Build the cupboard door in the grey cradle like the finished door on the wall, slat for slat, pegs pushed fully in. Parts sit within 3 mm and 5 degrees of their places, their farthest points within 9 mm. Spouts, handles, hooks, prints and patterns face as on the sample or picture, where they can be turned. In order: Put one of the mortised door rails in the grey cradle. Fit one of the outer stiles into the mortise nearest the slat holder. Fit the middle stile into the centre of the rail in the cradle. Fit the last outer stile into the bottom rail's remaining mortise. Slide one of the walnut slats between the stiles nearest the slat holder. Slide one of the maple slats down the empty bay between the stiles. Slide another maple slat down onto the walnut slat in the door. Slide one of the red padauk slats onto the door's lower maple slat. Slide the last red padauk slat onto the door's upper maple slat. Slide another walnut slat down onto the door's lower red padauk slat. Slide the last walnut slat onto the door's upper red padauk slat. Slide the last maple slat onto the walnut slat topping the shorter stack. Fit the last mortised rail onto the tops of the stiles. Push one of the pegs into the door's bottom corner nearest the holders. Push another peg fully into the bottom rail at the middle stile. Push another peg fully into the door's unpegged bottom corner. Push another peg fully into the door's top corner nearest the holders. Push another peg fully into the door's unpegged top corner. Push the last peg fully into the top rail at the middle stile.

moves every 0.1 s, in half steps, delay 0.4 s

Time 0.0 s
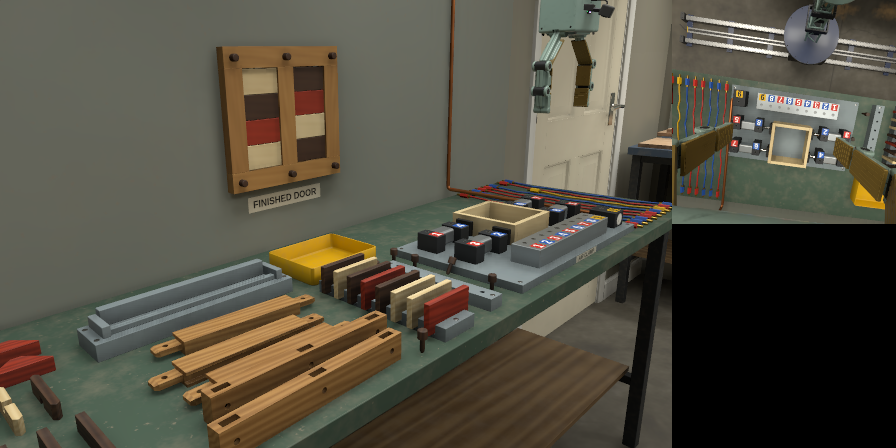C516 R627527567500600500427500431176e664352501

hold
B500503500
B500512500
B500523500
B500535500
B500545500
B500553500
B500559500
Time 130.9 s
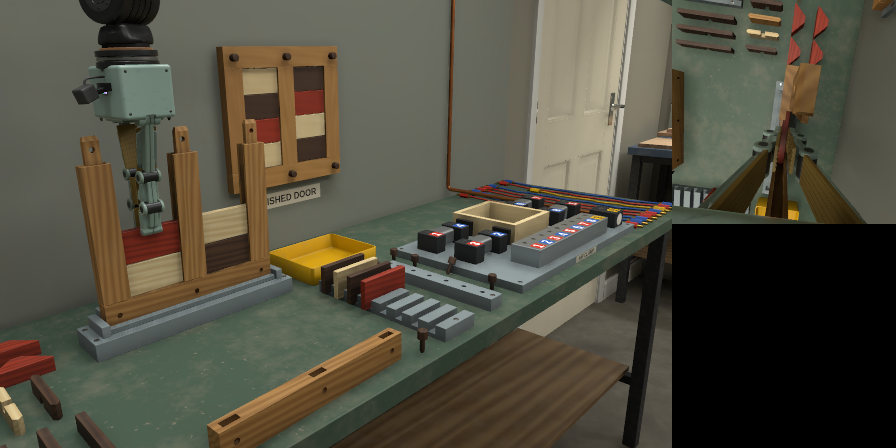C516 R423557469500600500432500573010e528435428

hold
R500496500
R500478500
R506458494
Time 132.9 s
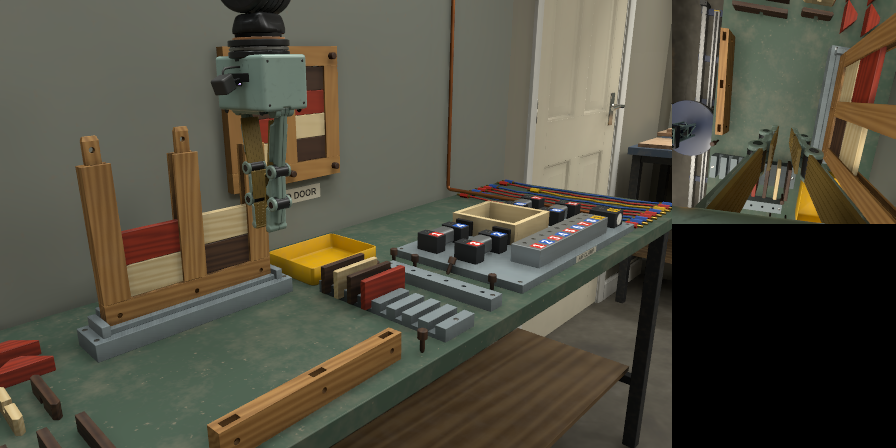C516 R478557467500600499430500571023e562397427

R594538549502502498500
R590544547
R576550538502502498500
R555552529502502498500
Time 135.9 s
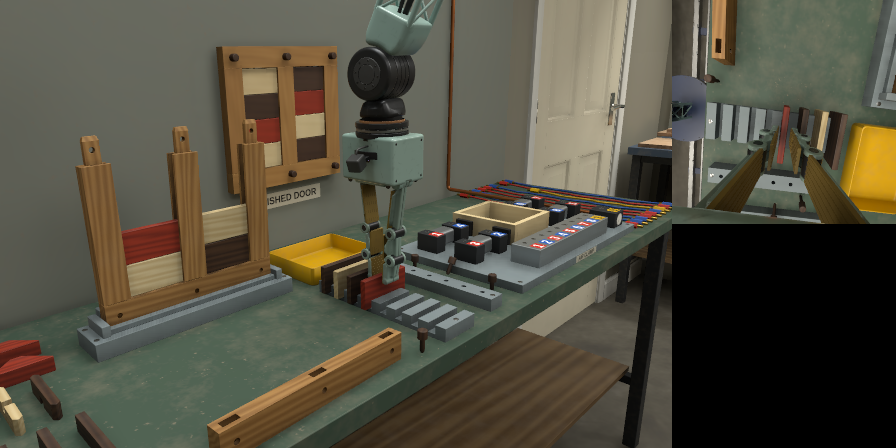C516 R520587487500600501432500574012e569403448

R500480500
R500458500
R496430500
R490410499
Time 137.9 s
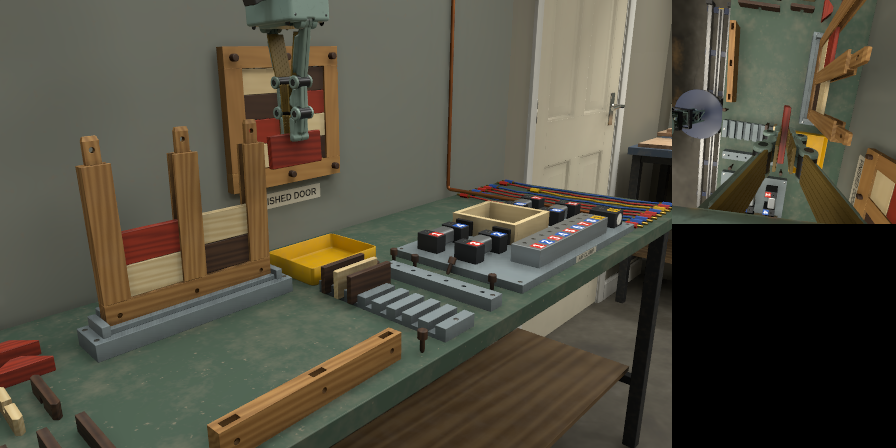C516 R477518489502600500431502573010e571392431

R421456512502502504500
R433472515
R451490516
R469504514
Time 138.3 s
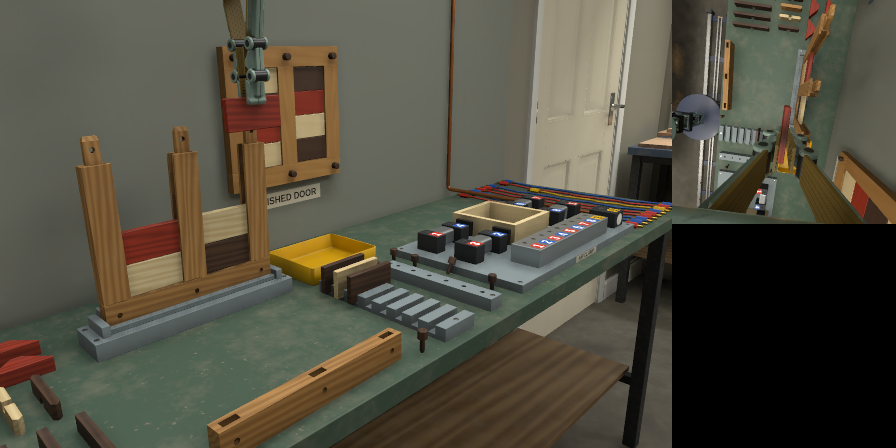C516 R459504490502600500431501573010e561400433

R484510509
R492508506
R496504502
hold
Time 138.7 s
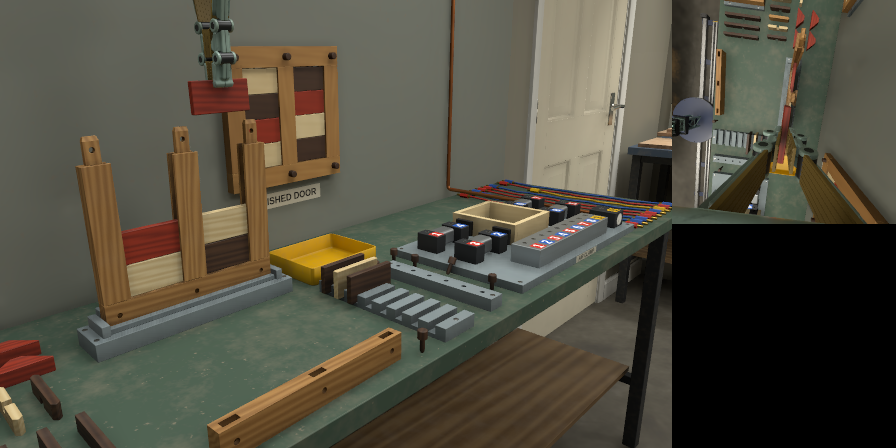C516 R451501493501600500432501573010e553409436

hold
hold
hold
R498516500
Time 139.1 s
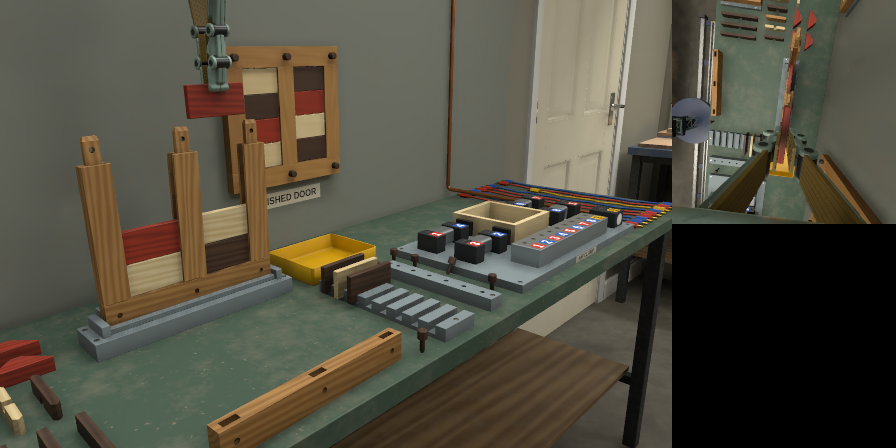C516 R450502493500600501432500573010e553409436

R494534500
R494552502
R498554500
R500546500
R500534500
R500530500
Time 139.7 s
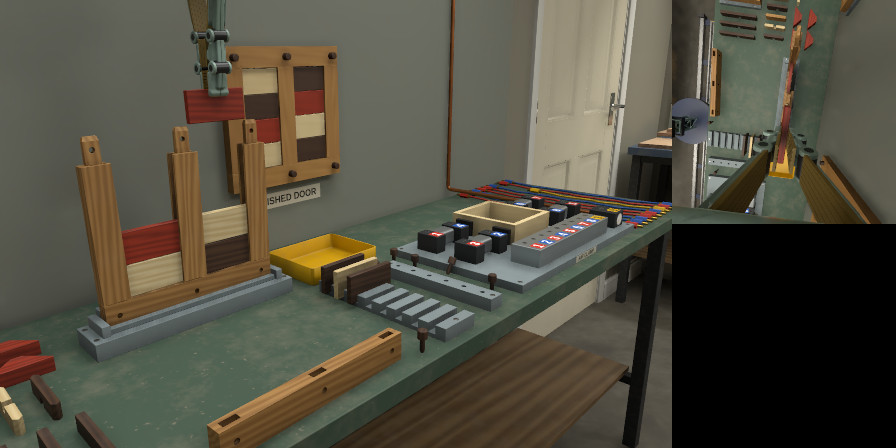C516 R449509493501600500432500573010e551411437

R500536500
R498556498
R496576498
R496586498
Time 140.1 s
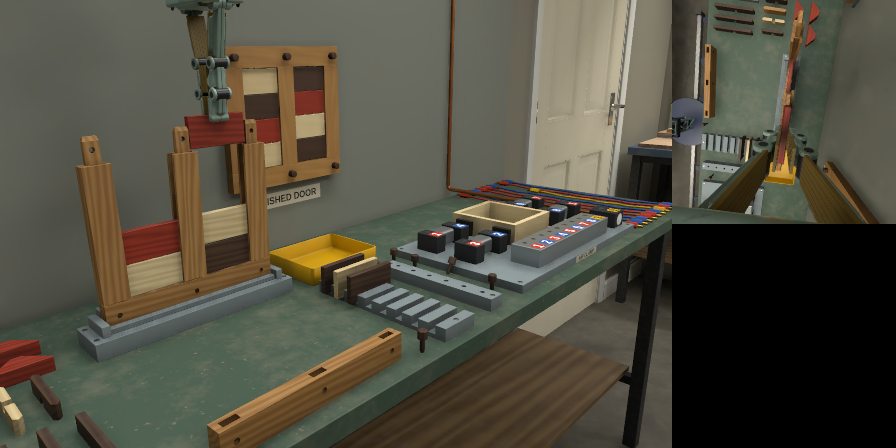C516 R449517493500600500432500573010e551412437

R496580498
R498562498500500502500
R498542498
R500524498
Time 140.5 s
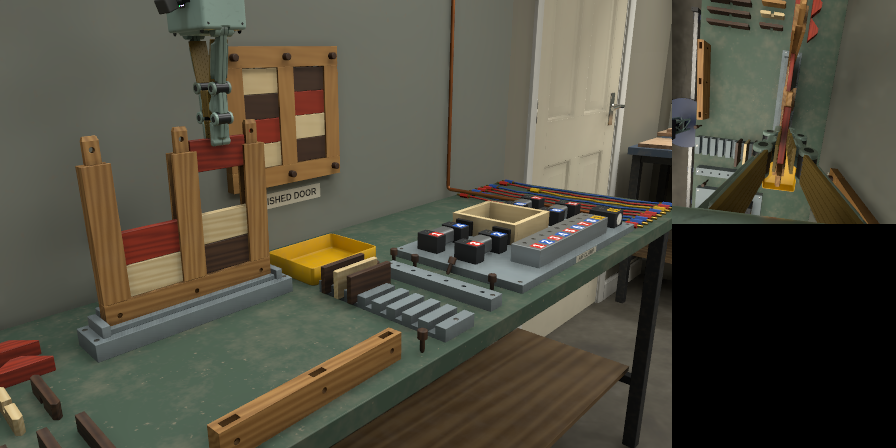C516 R449530493500600501432500573010e548416438

R498516500
hold
R500502500
hold
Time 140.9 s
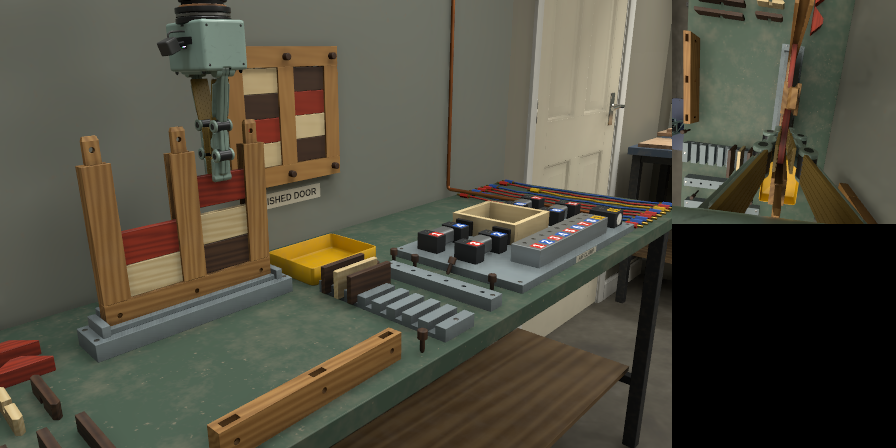C516 R448542493500600501432499573010e546418439

hold
R500500500500500500512
hold
hold
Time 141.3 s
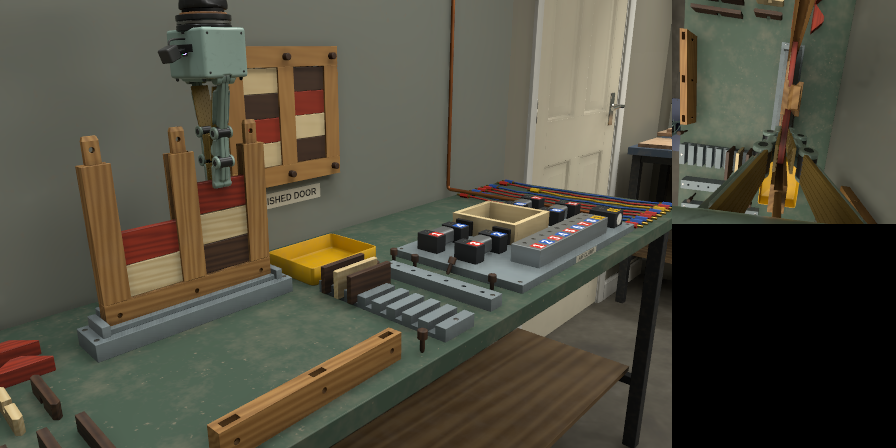C516 R448543493500600501432499573010e546418439

hold
R500496500
R500478498
R504460494
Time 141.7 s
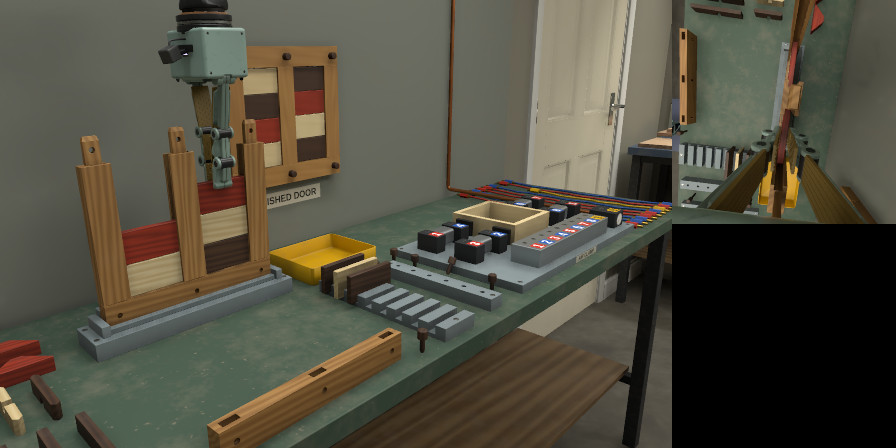C516 R448543493500600501432499573023e546418439

R525452473
R546458452
R569472435
R579492438
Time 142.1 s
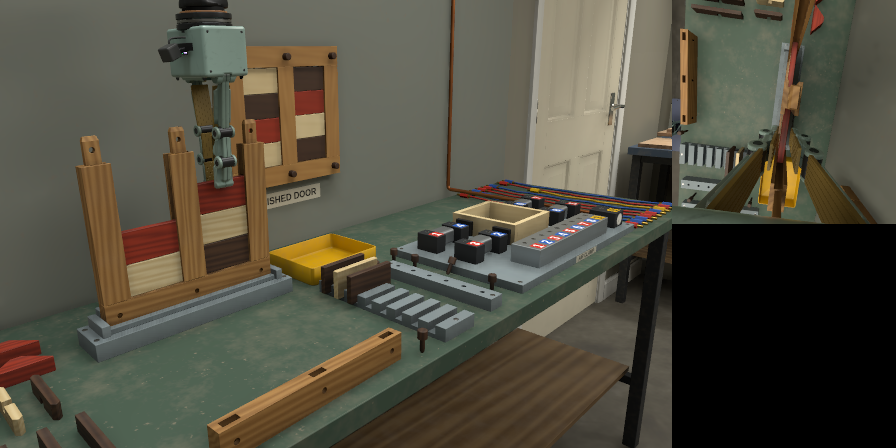C516 R448541492500600501432499573023e547417438

R588520464
R590542499
R585560530496498496500
R574566550
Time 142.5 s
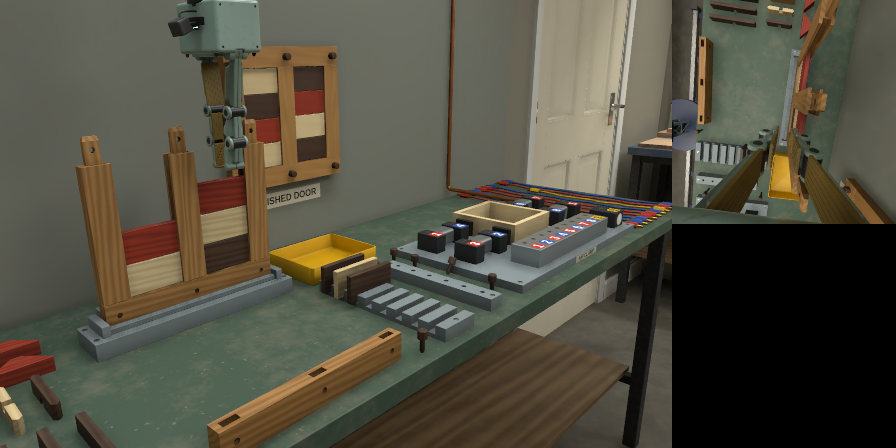C516 R459534482499600501432498573023e558401430

R565570557496500496500
R563570559
R561566561
R561568561
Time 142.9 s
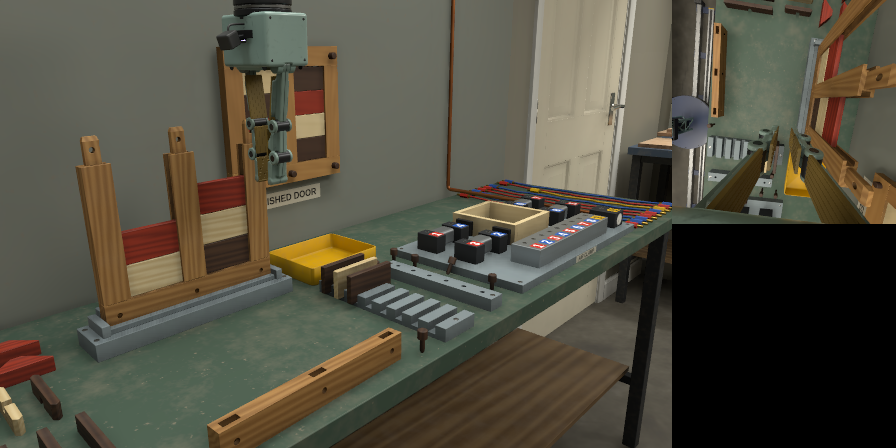C516 R477543483499600501431498572023e566397433

R557574557502500500500
R553576553
R540572540
R529564527
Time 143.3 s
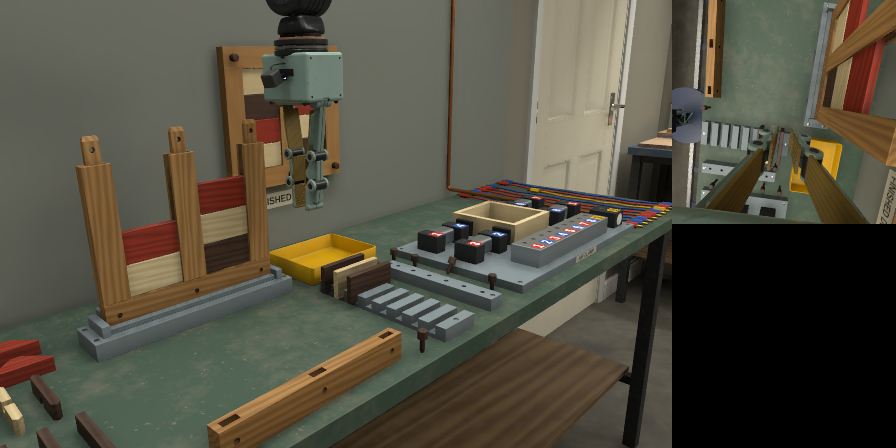C516 R490557496500600499431501573023e567402444

R515546515
R508532506
R500518500
R500512500
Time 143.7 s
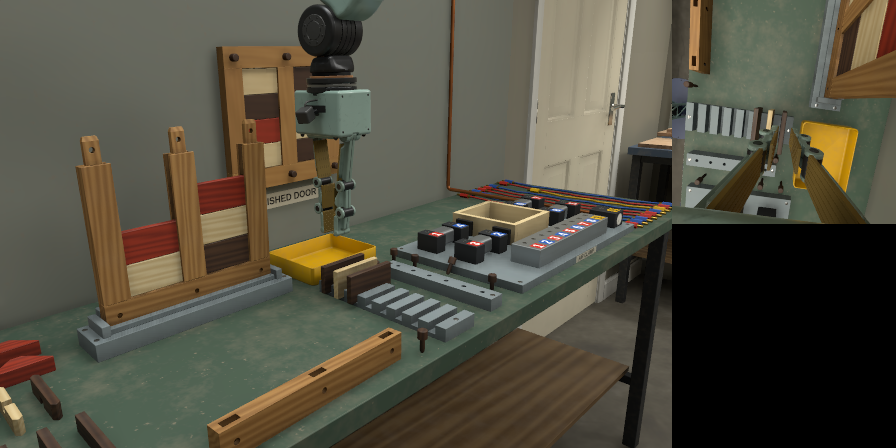C516 R500573506499600499431500573023e567408453

hold
hold
hold
R500512498
